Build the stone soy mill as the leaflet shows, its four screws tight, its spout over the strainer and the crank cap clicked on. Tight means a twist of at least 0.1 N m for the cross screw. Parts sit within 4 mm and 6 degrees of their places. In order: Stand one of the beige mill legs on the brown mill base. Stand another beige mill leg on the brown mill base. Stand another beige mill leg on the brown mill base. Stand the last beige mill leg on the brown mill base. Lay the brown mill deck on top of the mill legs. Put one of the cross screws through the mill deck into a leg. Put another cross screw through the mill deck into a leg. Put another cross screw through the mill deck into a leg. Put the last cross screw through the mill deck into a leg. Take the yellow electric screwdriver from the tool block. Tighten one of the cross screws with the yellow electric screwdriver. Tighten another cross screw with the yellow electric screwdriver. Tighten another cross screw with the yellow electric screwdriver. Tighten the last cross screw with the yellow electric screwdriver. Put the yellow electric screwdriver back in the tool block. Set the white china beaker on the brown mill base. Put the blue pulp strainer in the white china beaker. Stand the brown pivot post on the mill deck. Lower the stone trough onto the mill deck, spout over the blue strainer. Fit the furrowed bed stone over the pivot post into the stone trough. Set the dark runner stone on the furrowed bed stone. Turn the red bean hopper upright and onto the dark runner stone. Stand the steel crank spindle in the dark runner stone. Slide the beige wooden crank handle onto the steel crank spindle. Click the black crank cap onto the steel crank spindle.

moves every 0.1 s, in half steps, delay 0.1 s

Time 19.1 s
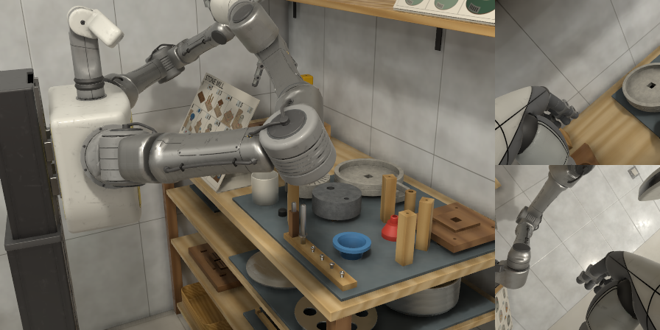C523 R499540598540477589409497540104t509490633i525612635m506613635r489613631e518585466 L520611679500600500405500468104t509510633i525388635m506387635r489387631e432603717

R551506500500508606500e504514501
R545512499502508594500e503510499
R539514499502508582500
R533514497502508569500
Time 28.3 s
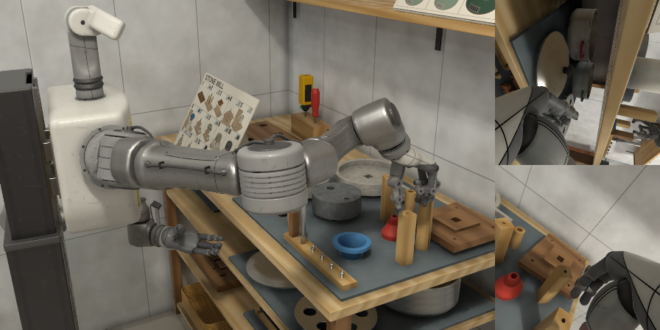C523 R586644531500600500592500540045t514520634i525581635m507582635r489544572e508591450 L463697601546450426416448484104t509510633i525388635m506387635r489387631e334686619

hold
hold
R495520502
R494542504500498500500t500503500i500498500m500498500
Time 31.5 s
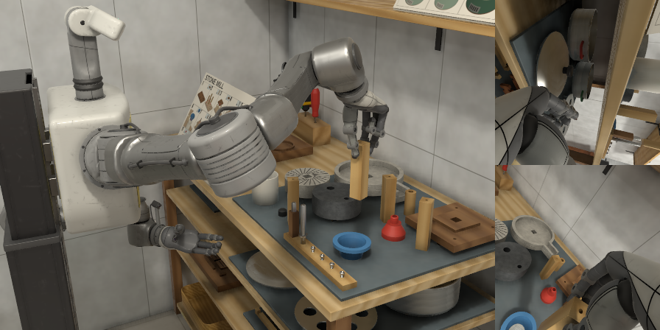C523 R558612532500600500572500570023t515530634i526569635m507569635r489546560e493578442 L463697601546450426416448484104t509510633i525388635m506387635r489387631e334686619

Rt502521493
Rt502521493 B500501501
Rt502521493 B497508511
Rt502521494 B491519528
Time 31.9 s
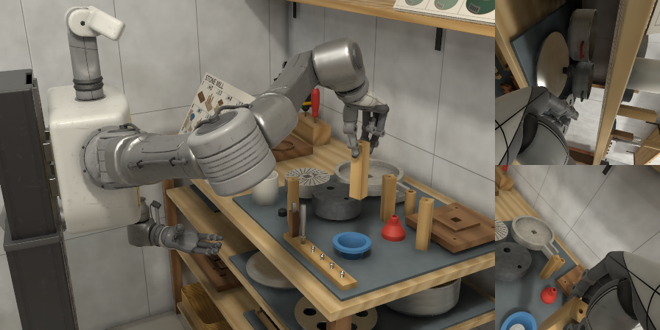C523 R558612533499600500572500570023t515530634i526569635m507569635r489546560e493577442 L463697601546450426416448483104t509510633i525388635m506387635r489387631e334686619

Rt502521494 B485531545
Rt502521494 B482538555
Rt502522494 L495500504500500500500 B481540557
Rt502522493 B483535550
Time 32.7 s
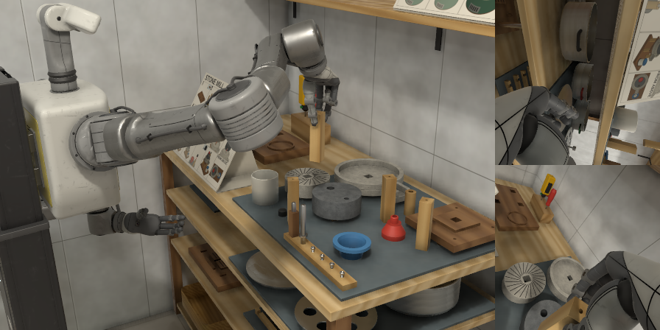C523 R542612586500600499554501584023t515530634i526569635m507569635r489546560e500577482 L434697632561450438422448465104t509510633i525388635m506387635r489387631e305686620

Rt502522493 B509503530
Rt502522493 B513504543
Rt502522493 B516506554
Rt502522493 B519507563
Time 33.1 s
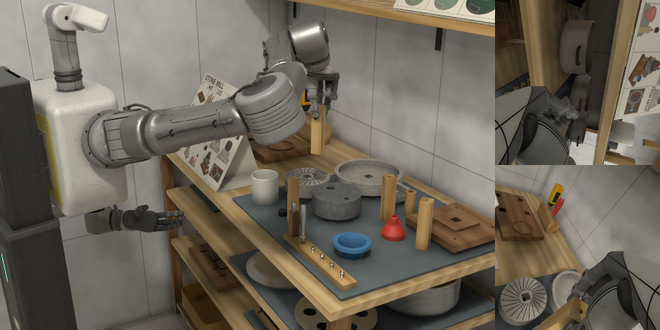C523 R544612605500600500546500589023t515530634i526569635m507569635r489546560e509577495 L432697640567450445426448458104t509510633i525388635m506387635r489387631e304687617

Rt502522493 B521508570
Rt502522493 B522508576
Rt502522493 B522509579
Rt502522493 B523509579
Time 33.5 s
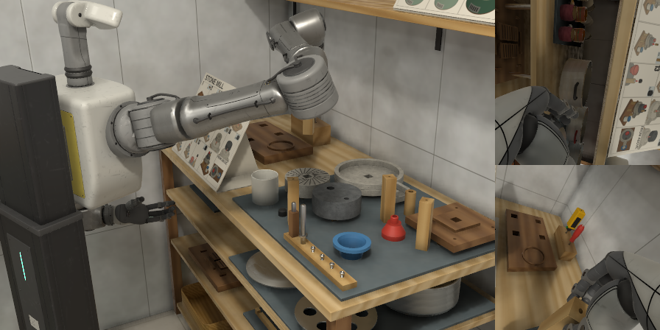C523 R541612646499600500526501596023t515530634i526569635m507569635r489546560e529577530 L424697657577451460437448443104t509510633i525388635m506387635r489387631e304687608

Rt502522493 B523509578
Rt502522493 B521508573
R496498497t502522493 B519507566
Rt502522493 B517506558
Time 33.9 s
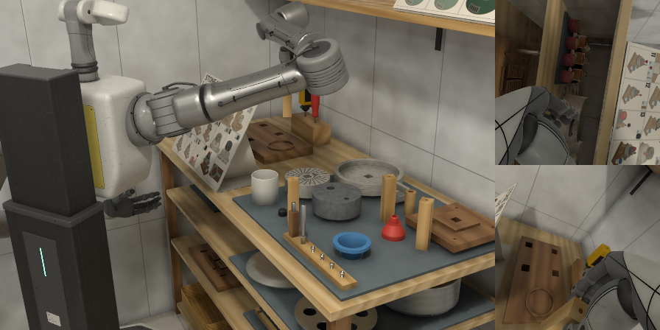C523 R526612692500600499502501600023t515530634i526569635m507569635r489546560e543577582 L410697674584451479452448430104t509510633i525388635m506387635r489387631e305686596

Rt502522493 B514505548
Rt502522493 B510504536
Rt502522493 B507503523
Rt502522493
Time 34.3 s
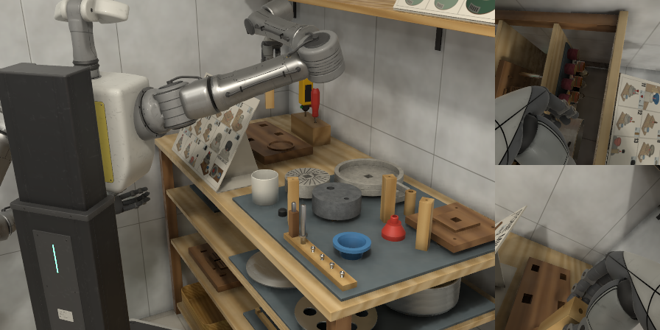C523 R515612711500600499491501600023t515530634i526569635m507569635r489546560e545577603 L402697681586451489460448425104t509510633i525388635m506387635r489387631e307686592

Rt502522493
Rt502522493i498490497
Rt502522493
Rt502522493
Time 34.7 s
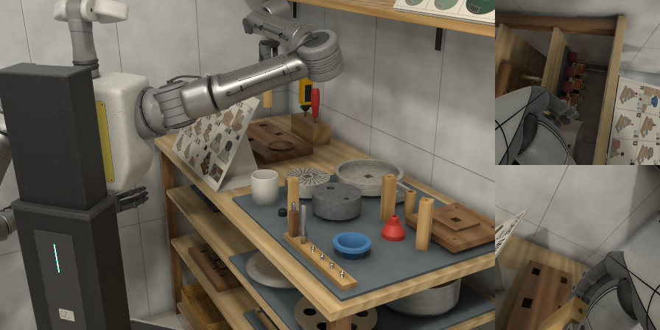C523 R515612711500600500491500600023t515530634i526569635m507569635r489546560e545577604 L402697681586451489460448424104t509510633i525388635m506387635r489387631e307686592

Rt502521493
Rt502521494
Rt502521494
Rt502521494
Rt502522493
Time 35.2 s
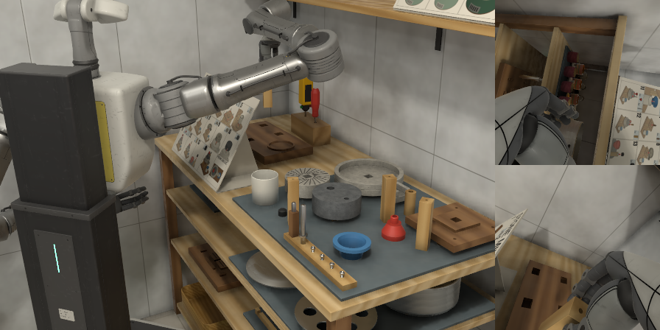C523 R515612712500600500491500600023t515530634i525569635m507569635r489546560e545577604 L402697681586451489460448425104t509510633i525388635m506387635r489387631e307686592

Rt502522493
Rt502522493 E492500
Rt502522493 E470499
Rt502521493 E437498
Rt502521493 E403497
Rt502521494 E376496
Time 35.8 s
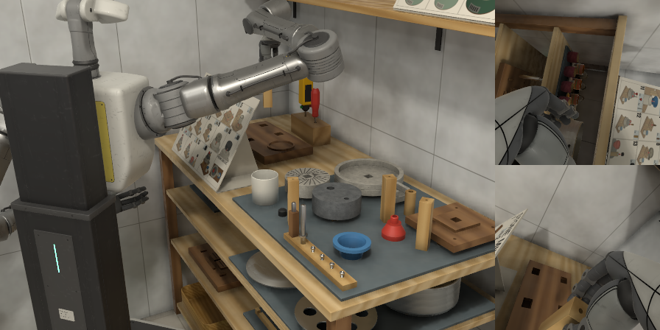C523 R515612712500600500491500600023t515530634i525569635m507569635r489546560e545577604 L402697681586451489460448425104t509510633i525388635m506387635r489387631e307686592

Rt502521494 E364495
Rt502521494 E367495
Rt502522494 E386496
Rt502522493 E418497
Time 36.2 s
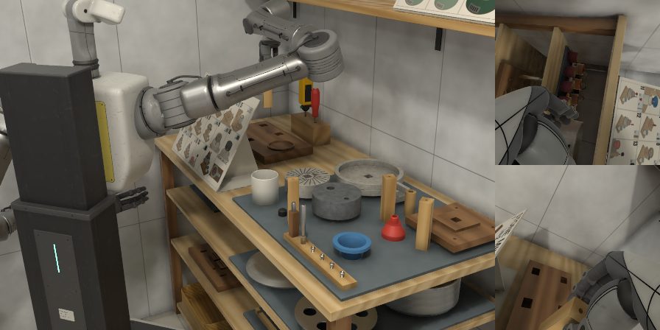C523 R515612712500600500491500600023t515530634i525569635m507569635r489546560e545577604 L402697681586451489460448425104t509510633i525388635m506387635r489387631e307686592

Rt502522493
Rt502521493
Rt502521493
Rt502521493
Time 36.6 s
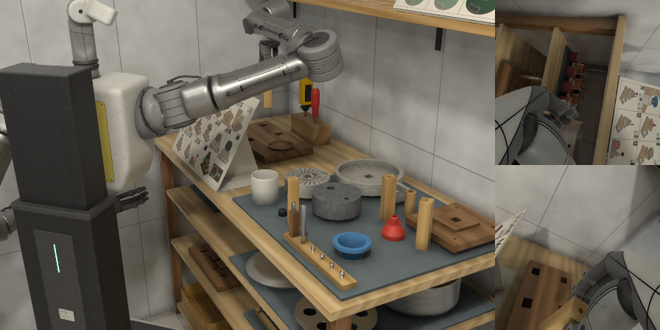C523 R515612712500600500491500600023t515530634i525569635m507569635r489546560e545577604 L402697681586451489460448425104t509510633i525388635m506387635r489387631e307686592

Rt502521494
Rt502521494
Rt502521494
R496508505t502522494i499490497
R495530517500498500500t502522493
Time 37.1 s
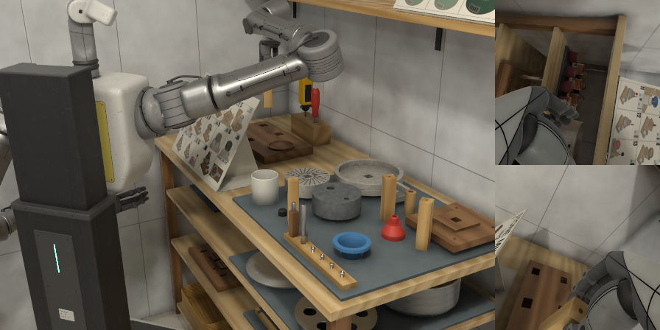C523 R515613712500600500491500600023t515530634i525569635m507569635r489546560e545577605 L402697681586451489460448425104t509510633i525388635m506387635r489387631e307686592

R493554532500494500500t502522493
R492576544500488500500t502521493
R494584556501484498500t502521493
R500584567503478499500t502521493
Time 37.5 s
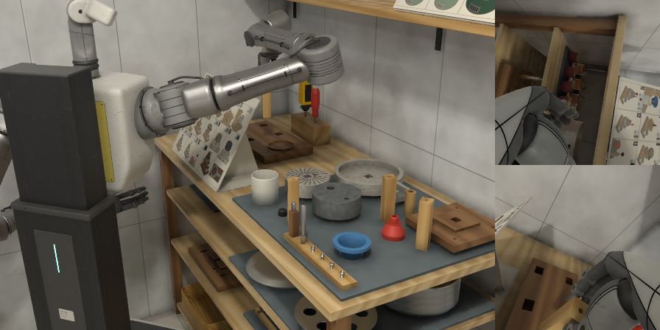C523 R514625719500600499485501599023t515530634i526569635m507569635r489546560e546581610 L402697681586451489461448425104t509510633i525388635m506387635r489387631e307686592

R511574576502474501500t502521493
R530558584502472501500t502521494e495536578
R540542586503472499500t502521494e489530582
R543528579503476499500t502521494
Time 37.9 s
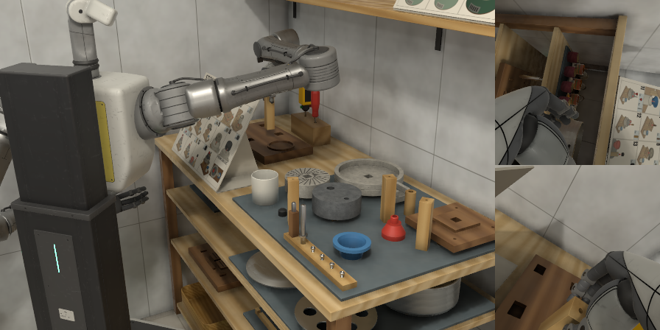C523 R519640736499600499467501594023t515530634i526569635m507569635r489546560e546590625 L402697681586451489461448425104t509510633i525388635m506387635r489387631e307686592

R535522560503482499500t502522493
R525522539503490499500t502522493
R514518519t502522493
R504508506501498498500t502521493
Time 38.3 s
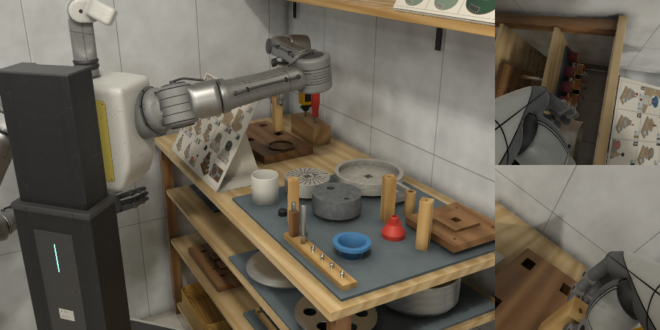C523 R526646748499600500456500590023t515530634i526569635m507569635r489546560e544596639 L402697681586451489460448425104t509510633i525388635m506387635r489387631e307686592

Rt502521493
Rt502521493
Rt502521494
R499498497501502498500t502521494
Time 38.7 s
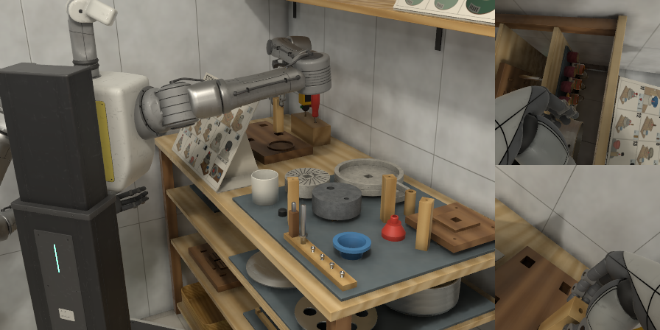C523 R526646748499600500455500590023t515530634i526569635m507569635r489546560e544596639 L402697681586451489460448425104t509510633i525388635m506387635r489387631e307686592

R499500497t502521494
R498502499503502499500t502522493
R498504499503502499500t502522493
R498504499t502522493
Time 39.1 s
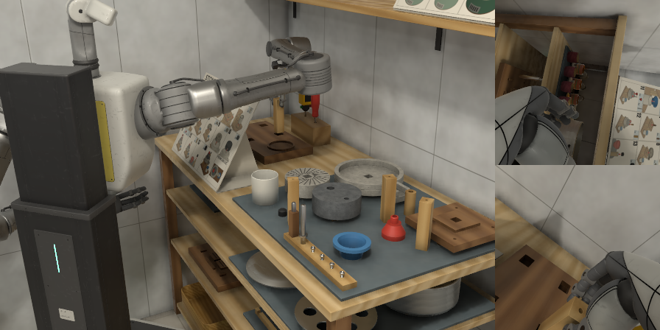C523 R526647748500600501457499590023t515530634i526569635m507569635r489546560e544596639 L402697681586451489460448425104t509510633i525388635m506387635r489387631e307686592

R496502498t502521493
Rt502521493
Rt502521493
Rt502521494
Rt502521494
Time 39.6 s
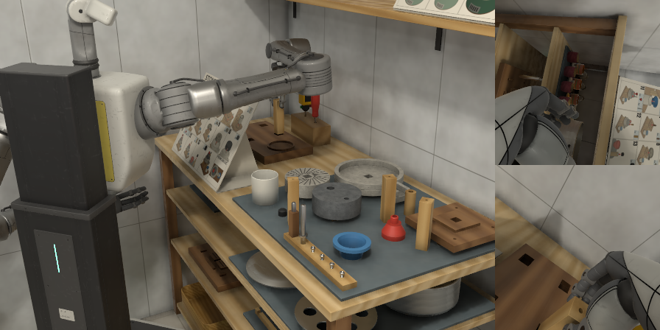C523 R526648748501600501457499590023t515530634i526569635m507569635r489546560e544597638 L402697681586451489460448425104t509510633i525388635m506387635r489387631e307686592

R497504497t502521494
R497508497t502521493
R496510498t502522493
R496508498t502522493
R496510498t502521493
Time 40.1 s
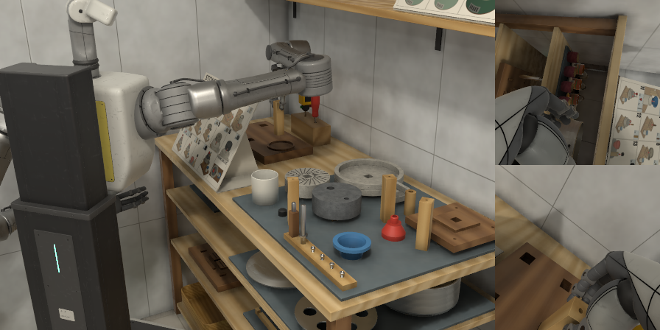C523 R526650748501600501457499590023t515530634i526569635m507569635r489546560e544598638 L402697681586451489460448425104t509510633i525388635m506387635r489387631e307686592

R498508499t502521493
R498508499t502521493
R498508499498502499500t502521494
R498510499t502521494
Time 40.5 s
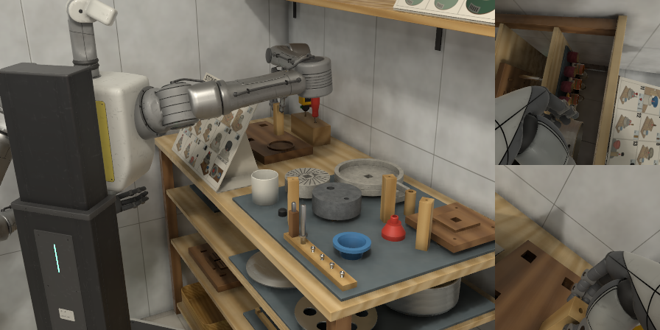C523 R526652748500600501457499590023t515530634i526569635m507569635r489546560e544599638 L402697681586451489460448425104t509510633i525388635m506387635r489387631e307686592

R498508499500500500500t502521494
Rt502521493
Rt502522493
Rt502521494
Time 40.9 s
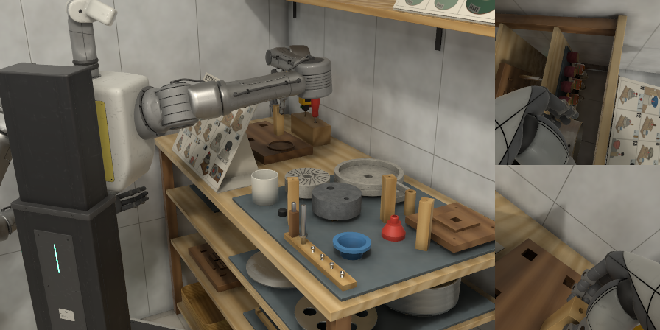C523 R526654748500600501457500590023t515530634i526569635m507569635r489546560e544599639 L402697681586451489460448425104t509510633i525388635m506387635r489387631e307686592

Rt502521494
Rt501512497i499495499m499494498
R498500499t500501500i500499500m500499500
Rt500499500i500501500m500501500
hold
R497498497i500501500m500501500
Rt500500499i500501500m500501500
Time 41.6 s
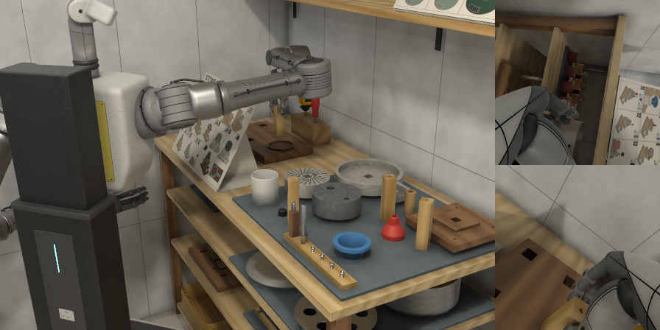C523 R526654748500600500457500590026t515528634i526570636m507570635r489546560e544599639 L402697681586451489460448425104t509510633i525388635m506387635r489387631e307686592

Rt499496500i500505500m500505500
Rt499492500i500509500m500510500r500498505
R498486499t499492500i500509500r500497507
R498464499t499496500r500498508
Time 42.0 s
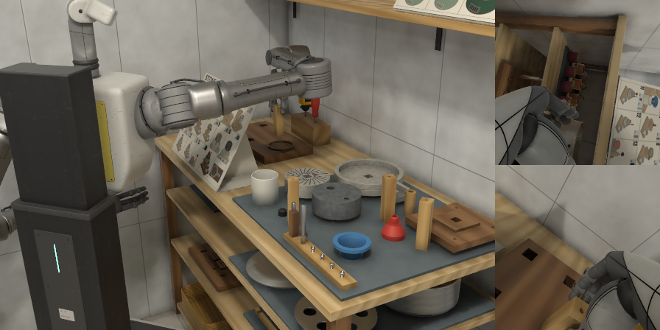C523 R526654748500600500457500590038t514523634i526577636m507578636r489545563e544599639 L402697681586451489460448425104t509510633i525388635m506387635r489387631e307686592

R498448499r500499506
R496446498r500500504e496474505
R496460498
R496478500
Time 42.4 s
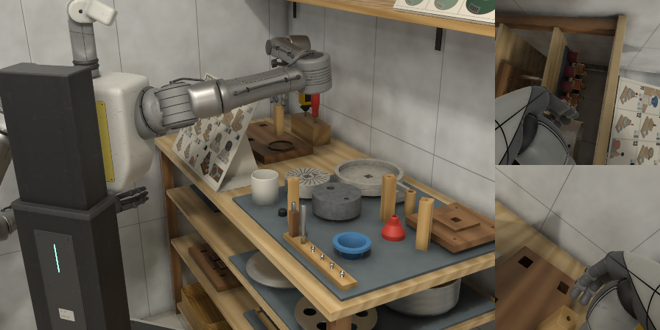C523 R526643748500600501457500590044t514520634i526581636m507581636r489543571e544595638 L402697681586451489460448425104t509510633i525388635m506387635r489387631e307686592

R498492499
hold
hold
R496498498e498490506
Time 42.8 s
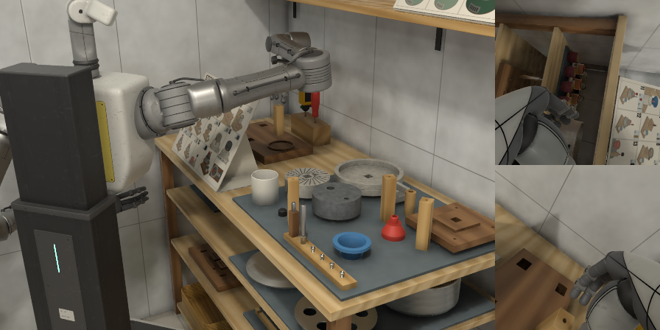C523 R526643748500600500457500590044t514520634i526581636m507581636r489543571e544594639 L402697681586451489460448425104t509510633i525388635m506387635r489387631e307686592

Re494468504
Re490450504
R496496498e487444505
Re484444506
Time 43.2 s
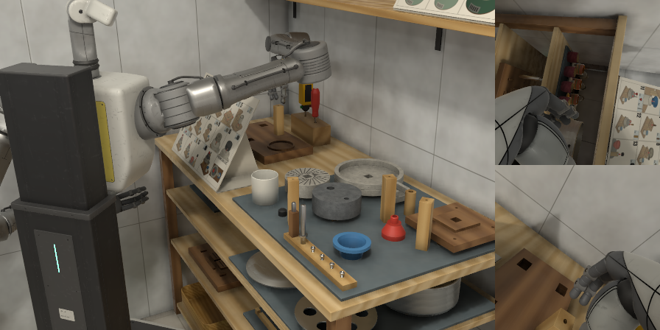C523 R526643748500600500457500590044t514520634i526581636m507581636r489543571e543588639 L402697681586451489460448425104t509510633i525388635m506387635r489387631e307686592

Re483448510
Re480450511
Re478448512
Re476450516
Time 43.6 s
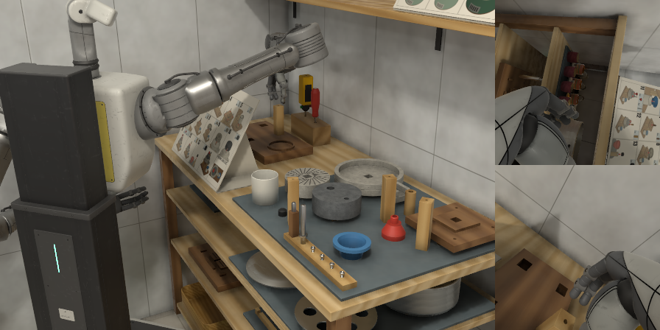C523 R526643748500600500457500590044t514520634i526581636m507581636r489543571e539577640 L402697681586451489460448425104t509510633i525388635m506387635r489387631e307687592

R498496499e481466514
Re490484509
hold
hold
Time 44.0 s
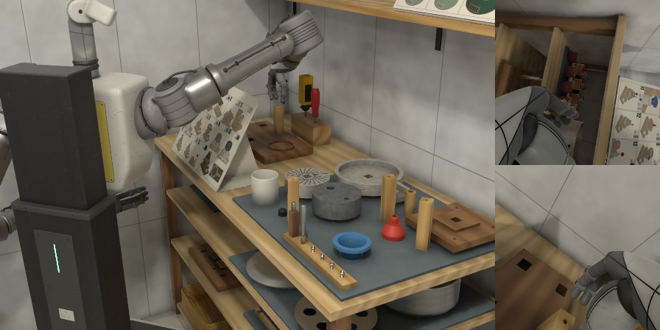C523 R526643748500600500457500590044t514520634i526581636m507581636r489543571e536569642 L402697681586451489460448425104t509510633i525388635m506387635r489387631e307686592

hold
R505478489502500501500t500499500i500501500m500501500
R516462478506500502500
R533470453510498506500
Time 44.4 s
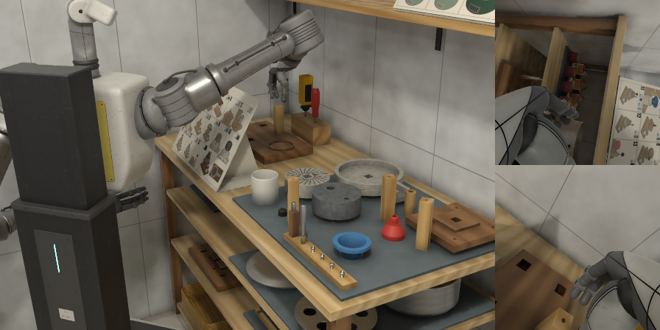C523 R528639746500600502457498590045t514520634i526581636m507582636r489543571e537569638 L402697681586451489460448425104t509510633i525388635m506387635r489387631e307686592

R546498431513498510500
R555520415515498511500
R554532408515498511500e529532404
R550536402512500512500e520528404
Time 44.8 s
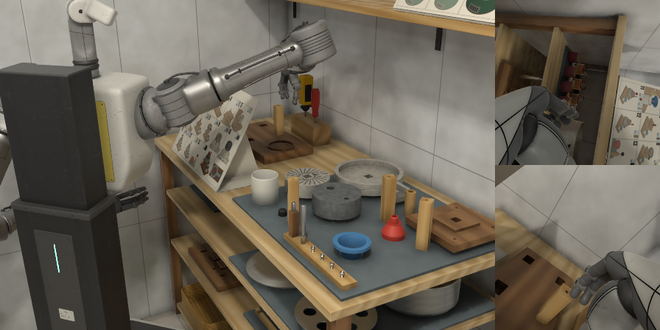C523 R537641733494599511456487589046t514520634i526582636m507582636r489543571e542573624 L402697681586451489460448425104t509510633i525388635m506387635r489387631e307686592

R544534401511500511500
R541530398508502508500
R540526395506502507500
R536522394504504506500
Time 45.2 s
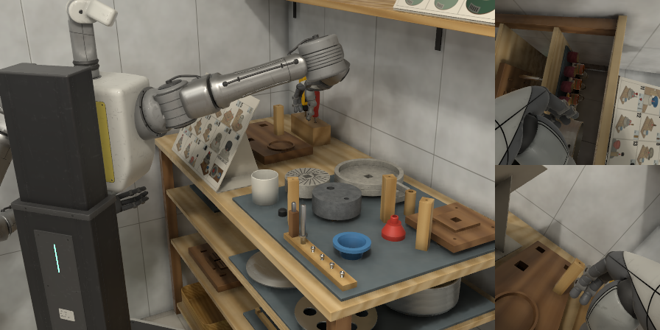C523 R546648712488597519459477588046t514520634i526582636m507582636r489543571e545579604 L402697681586451489460448425104t509510633i525388635m506387635r489387631e307687592

R533516395502504505500
R532510392500504504500
R530506391500506504500
R528502390498506504500
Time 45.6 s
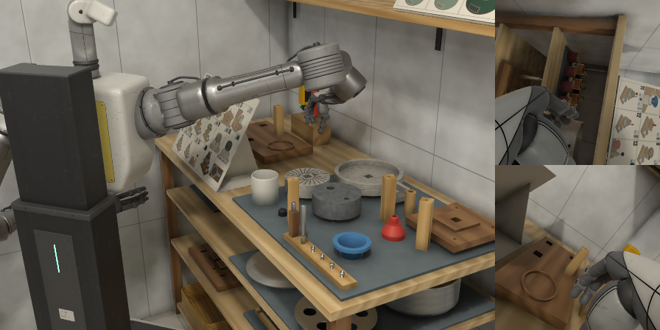C523 R554652687485596523463473589046t514520634i526582636m507582636r489543571e542580580 L402697681586451489460448425104t509510633i525388635m506387635r489387631e307687592

R528498390495506502500
R528492392493506501500
R528490392494508500500
R528488390494508500500e463502428
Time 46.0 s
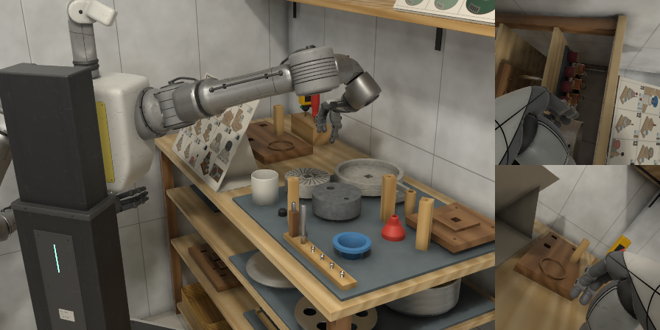C523 R560651667486597521467475591046t514520634i526582636m507582636r489543571e537579568 L402697681586451489460448425104t509510633i525388635m506387635r489387631e307687592

R528486390494508500500
R530484393492508499500
R528484392490508498500
R529480395491508496500
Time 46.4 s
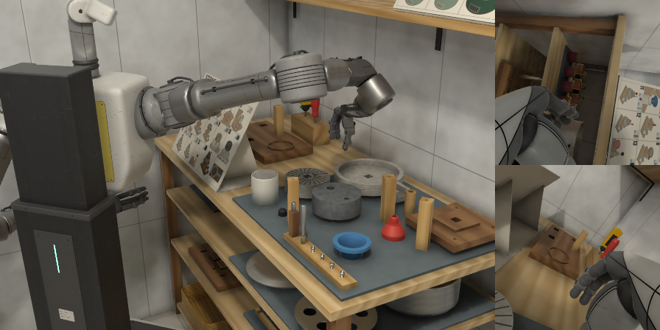C523 R566648644488598518473479594046t514520634i526582636m507582636r489543571e528579554 L402697681586451489460448425104t509510633i525388635m506387635r489387631e307686592

R531480396491508496500
R531480396489508495500
R531480396488510497500
R533478395489510495500
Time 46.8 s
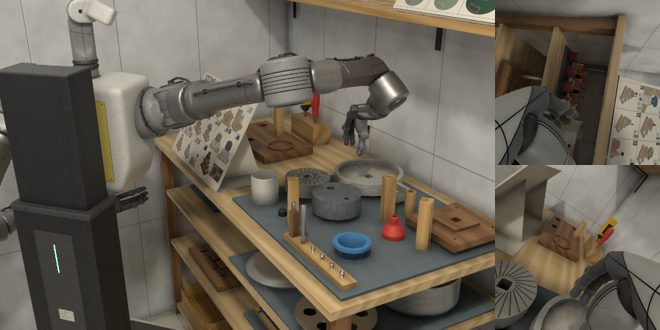C523 R574644619493599512479487597046t514520634i526582636m507582636r489543571e518578542 L402697681586451489460448425104t509510633i525388635m506387635r489387631e307686592

R535480395489510495500
R534482397489508495500
R536484398487508495500
R536490404487508495500
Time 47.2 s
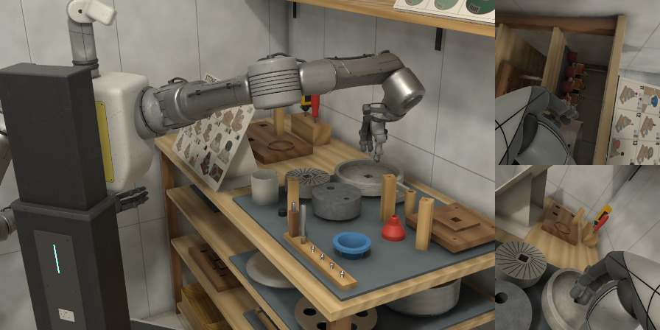C523 R582640597497600506485494599046t514520634i526582636m507582636r489543571e512577537 L402697681586451489460448425104t509510633i525388635m506387635r489387631e307686592

R531498415489508495500
R524510438493506497500
R515518465494504498500
R506514485
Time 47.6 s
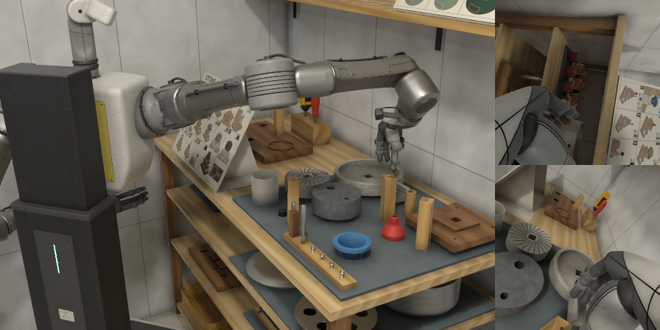C523 R587642584500600502489498599046t514520634i526582636m507582636r489543571e511577537 L402697681586451489460448424104t509510633i525388635m506387635r489387631e307686592

R502506496
hold
hold
hold
hold
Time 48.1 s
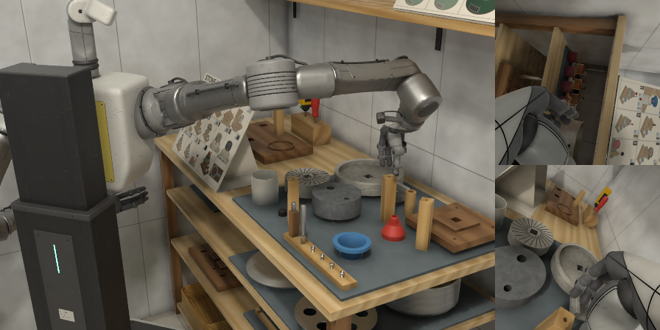C523 R587643583500600500490500599046t514520634i526582636m507582636r489543571e512578537 L402697681586451489460448425104t509510633i525388635m506387635r489387631e307686592

R498498504
hold
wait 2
R498520504500496500500
R498542504500494500500t500502500i500498500m500498500
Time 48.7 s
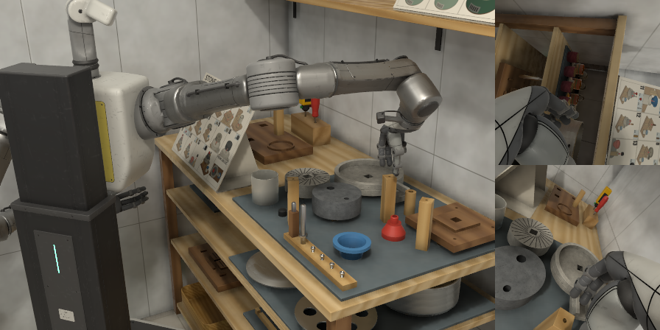C523 R587643583500600500490500599046t514520634i526582636m507582636r489543571e512578537 L402697681586451489460448425104t509510633i525388635m506387635r489387631e307686592

R499550502t501505500i500494500m500494500
R499542502
R497524501t501504500i500494500m500494500
R497508501t501503501i500494500m500494500
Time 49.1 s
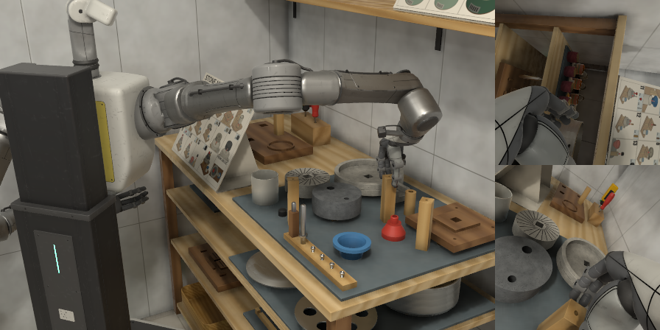C523 R587654583500600500487500599036t514524634i526576636m507577636r489543571e514580538 L402697681586451489460448425104t509510633i525388635m506387635r489387631e307686592

Rt500503501i500494500m500494500
Rt501504500i500494500m500494500
Rt501506500i500494500m500494500
Rt501506500i500494500m500494500
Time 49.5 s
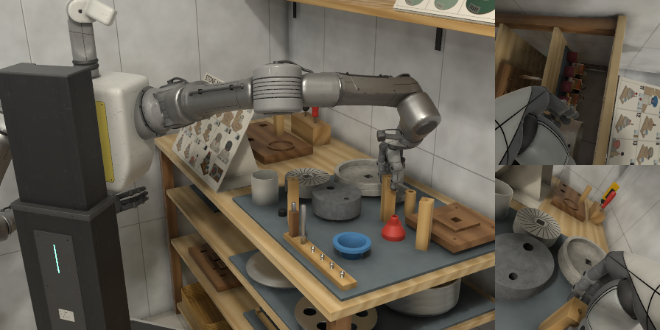C523 R587654583500600500487500599027t515527635i526570636m507570636r489543571e514580538 L402697681586451489460448425104t509510633i525388635m506387635r489387631e307686592

Rt501505499i499497499m500498499
Rt501514496i499494498m500495497r500500498
Rt502522493i498491496m499491495r500500497
Rt502523492i498490496m499490495r500500497
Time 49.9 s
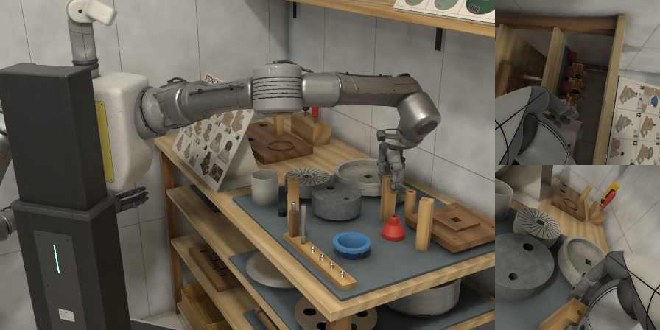C523 R587654583500600500487500599024t515528634i526568636m507569636r489543570e514580538 L402697681586451489460448425104t509510633i525388635m506387635r489387631e307686592

R497498501t502523493i498488496m499488495r500500497
R497494503t502523493r500500497
R496472509498498499500t502522494r500500497
R492450520498496499500t502523494r500501497
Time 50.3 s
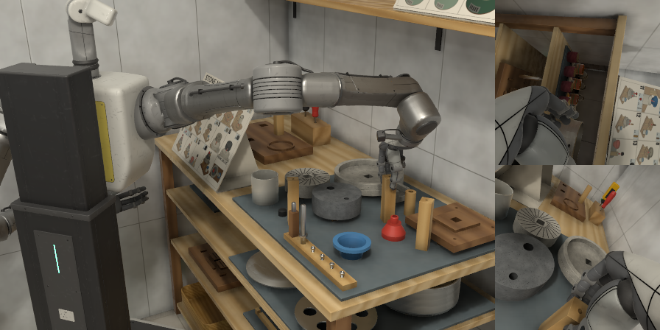C523 R587653584500600500487500599023t515529634i526568635m507568635r489543566e514580538 L402697681586451489460448425104t509510633i525388635m506387635r489387631e307686592

R483438547500492500500t502523494r500501497
R474438574502490501500t502523493r500501497
R466446592500486500500t502523493m500489496r500501497
R463458599500484500500t502523493
